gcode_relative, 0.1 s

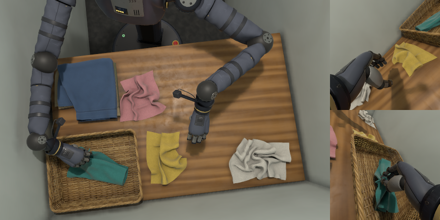R 719 -112 102, 6 16 -99, 38 91 17, 0, tips 19 48 121, 23 61 127, 3 53 124, -12 50 122, -28 52 109. L 549 324 172, 17 0 -99, -99 0 -17, 54, tips 15 -12 125, 21 -81 126, 4 -81 126, -13 -82 122, -28 -84 110. Base. Camera 579 216 1169, -9 -1 -100, -15 99 0

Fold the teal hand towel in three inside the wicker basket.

T1 G91 G1 X2.0 Y2.6 Z6.9 A0.6 B-0.4 C-1.0 S0.0
T2 G91 G1 X0.0 Y0.0 Z0.0 A0.0 B0.0 C0.0 S54.2
